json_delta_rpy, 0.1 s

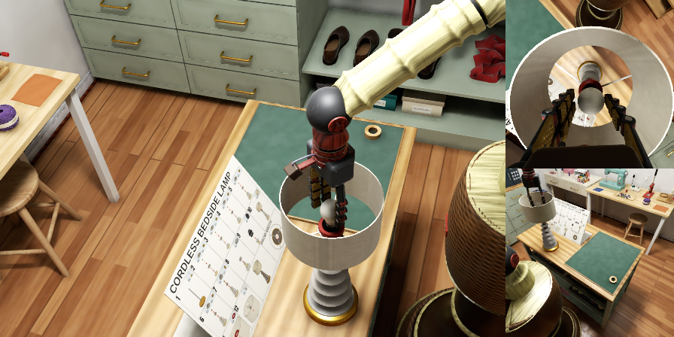R 479 243 395, 0 0 -100, -66 75 0, 55. Base. Camera 385 994 1383, 21 -63 -75, -97 -21 -9

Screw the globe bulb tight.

{"arm": {"position": {"x": -0.1, "y": -0.5, "z": 0.5}, "rotation": {"roll": -0.1, "pitch": 0.0, "yaw": 1.0}}}
